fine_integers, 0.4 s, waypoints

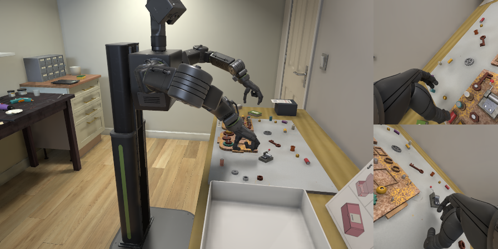R 429 -178 873, 0 1 -100, 99 16 0, 24, tips 13 14 90, 13 65 92, 5 36 62, -9 34 55, -18 33 50. L 481 280 948, 0 0 -100, -98 17 0, 58, tips 13 -4 105, 20 -75 106, 5 -75 106, -8 -33 55, -18 -33 49. Base. Camera 348 -1101 1314, -15 93 -35, 99 16 0
42941,-17846,87331,-20264,-23925,-149,2423,1341,1379,9016,1319,6494,9193,517,3630,6208,-874,3403,5534,-1814,3265,4984,48112,28016,94828,20179,-24029,-39,5849,1292,-369,10475,1991,-7463,10555,532,-7495,10568,-844,-3349,5505,-1830,-3328,4941,0,0,0

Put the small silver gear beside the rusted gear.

38997,-29196,85681,-18218,-25510,-100,2433,1271,1310,9060,1320,6552,9180,518,3642,6155,-876,3403,5543,-1801,3320,5028,48099,27991,94835,20188,-24030,-56,5789,1298,-377,10477,2062,-7512,10547,528,-7489,10572,-848,-3353,5513,-1764,-3303,4886,2,2,-1
